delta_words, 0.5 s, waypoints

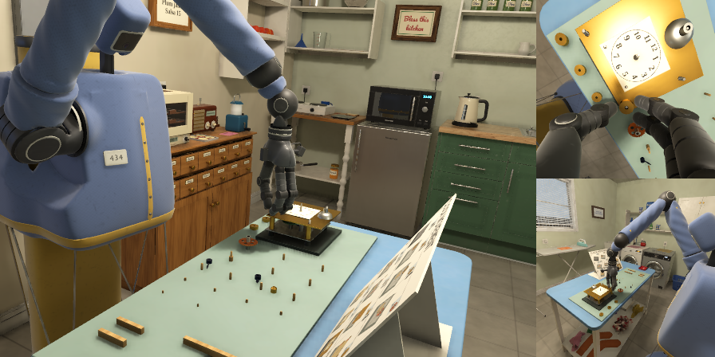R 43 366 1077, -1 100 0, 53 0 -85, 25, tips 0 -25 177, 15 23 178, -15 23 178. Base. Camera 472, 2 26 96, 100 -8 0

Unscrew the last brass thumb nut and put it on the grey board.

R right 2 up 1 away 2 cw 57 open 3t500499500i500501500m500501501
